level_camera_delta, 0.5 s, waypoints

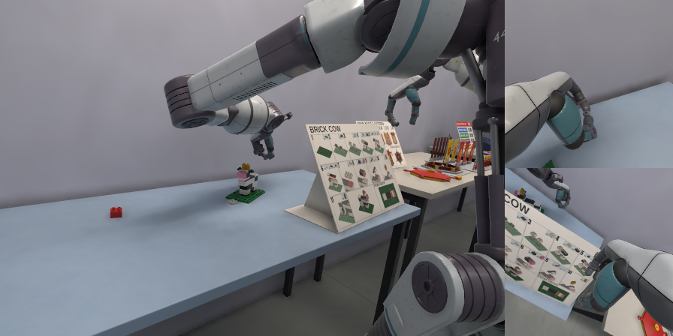R 583 57 1188, 15 98 -16, -64 22 74, 45, tips 21 26 153, 30 90 155, 5 91 154. L 81 281 1342, 29 93 24, 64 0 -77, 2, tips 25 -40 133, 27 -71 136, 9 -55 78. Base. Camera 394, 2 24 97, 100 -9 0

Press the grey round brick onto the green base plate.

R499499499500500500499t500500500i500500500m500500500 L441497420503564500498t502487495i503514492m500500500 B500500500
